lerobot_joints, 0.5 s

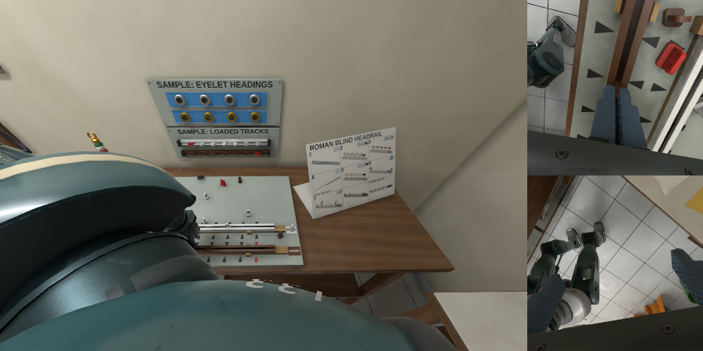R joints 168 73 -124 120 -50 115 -131, 267 -329 492, 0 0 -100, 0 -100 0, 110. L joints 70 110 -126 136 48 -49 -10, 143 396 67, 1 0 -100, 76 65 1, 3. Torso joints 482. Base. Head 40 43. Camera 93 53 616, 56 47 -68, 64 -77 0
{"right_j1.pos": 168.4, "right_j2.pos": 72.8, "right_j3.pos": -124.4, "right_j4.pos": 119.9, "right_j5.pos": -50.3, "right_j6.pos": 115.5, "right_j7.pos": -130.6, "right_grip.pos": 100, "left_j1.pos": 70.2, "left_j2.pos": 110.3, "left_j3.pos": -125.8, "left_j4.pos": 136.4, "left_j5.pos": 48.3, "left_j6.pos": -49.3, "left_j7.pos": -9.5, "left_grip.pos": 3, "t1.pos": 482.5, "forward.pos": 0.0, "left.pos": 0.0, "turn_left.pos": 0.0, "pan.pos": 39.9, "tilt.pos": 42.9}

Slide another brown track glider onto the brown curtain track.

{"right_j1.pos": 168.4, "right_j2.pos": 72.8, "right_j3.pos": -124.4, "right_j4.pos": 119.9, "right_j5.pos": -50.3, "right_j6.pos": 115.5, "right_j7.pos": -130.6, "right_grip.pos": 100, "left_j1.pos": 70.2, "left_j2.pos": 110.3, "left_j3.pos": -125.9, "left_j4.pos": 136.3, "left_j5.pos": 48.5, "left_j6.pos": -49.2, "left_j7.pos": -9.7, "left_grip.pos": 12, "t1.pos": 482.5, "forward.pos": 0.0, "left.pos": 0.0, "turn_left.pos": 0.0, "pan.pos": 39.8, "tilt.pos": 42.9}
